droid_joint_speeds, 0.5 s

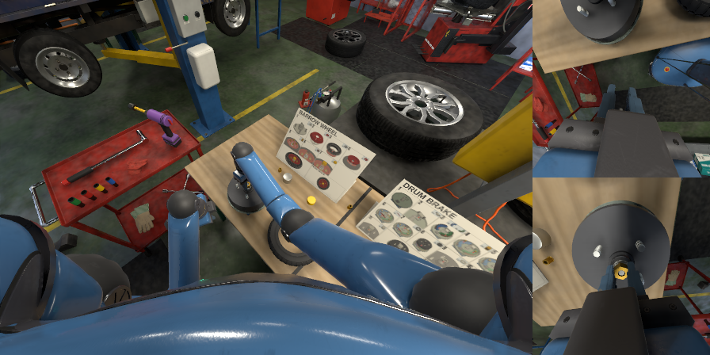R joints -35 34 62 0 -96 167, 535 101 138, 0 0 -100, -74 67 0, 23. L joints 2 -16 141 1 -110 -70, 355 220 219, 25 -1 -97, -90 -36 -23, 23. Torso joints 840. Base. Camera 100 1 892, 53 2 -85, 3 -100 0

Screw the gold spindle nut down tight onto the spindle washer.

[0.00, 0.00, 0.00, 0.00, 0.00, 0.02, 0.59, -0.01, 0.00, 0.00, 0.00, 0.00, 0.01, 0.75, 0.000, 0.000, 0.000, 0.000]
